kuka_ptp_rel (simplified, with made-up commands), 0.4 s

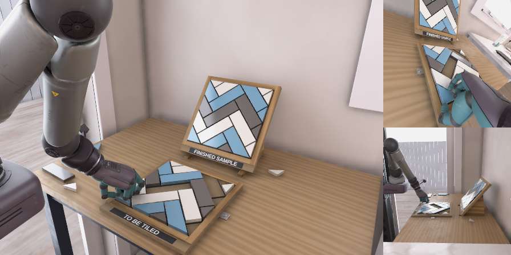R joints 78 53 48 149 33 -59 -29, 317 -149 21, 12 9 -99, 58 -82 0, 20, tips 16 22 107, 17 69 108, 7 45 65, -10 43 57, -22 41 52. Torso joints 734. Base. Camera -192 -581 501, 84 38 -40, 41 -91 0

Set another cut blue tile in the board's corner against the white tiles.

GRIP(30.0)
SET_thumb({thumb_x -1.3, thumb_y -9.4, thumb_z 1.0})
SET_index({index_x -1.2, index_y 12.1, index_z 0.1})
SET_middle({middle_x 0.0, middle_y -1.1, middle_z 2.0})
SET_ring({ring_x 0.3, ring_y 0.6, ring_z 1.4})
SET_little({little_x -0.6, little_y 0.8, little_z 1.3})
